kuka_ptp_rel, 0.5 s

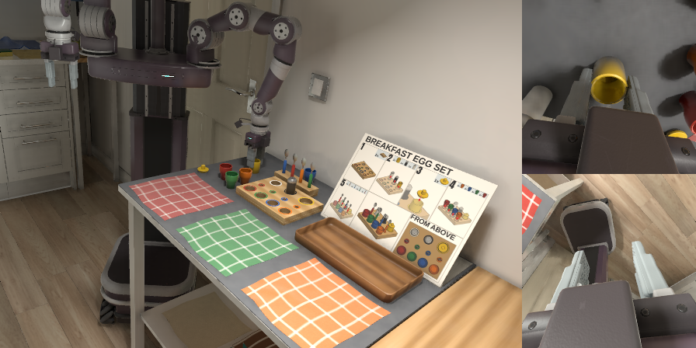R joints 8 -4 34 119 1 32 -8, 327 -221 1116, 0 1 -100, 0 -100 -1, 55. L joints 63 61 25 113 0 -18 -16, 171 408 839, 0 -1 -100, 74 -68 0, 41. Torso joints 851. Base. Camera 1655 275 1474, -90 10 -42, 6 99 11

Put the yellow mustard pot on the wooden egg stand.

L: PTP_REL {A1 0.28, A2 -0.22, A3 0.10, A4 0.23, A5 -0.02, A6 -0.10, A7 -0.24}
L: GRIP(31.2)
